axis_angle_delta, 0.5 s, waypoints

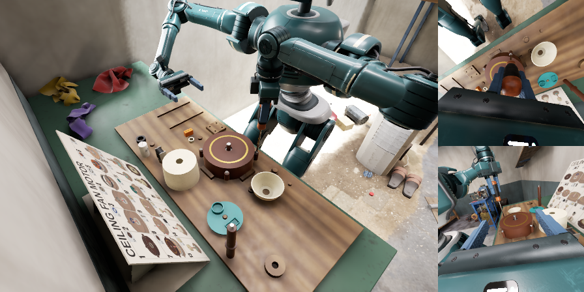R 383 -174 1010, 3 100 1, 100 -3 0, 100. L 318 115 1046, 0 -1 -100, 69 73 0, 29. Base. Camera 784 460 1485, -46 -54 -71, -75 66 -1

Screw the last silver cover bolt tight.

right position: 0.0 0.0 0.0; rotation: -0.92 0.14 -0.36 0.5
left position: 0.0 0.0 0.0; rotation: -0.01 0.01 1.00 61.1; gripper: 0.0
base: 0.0 0.1 0.0
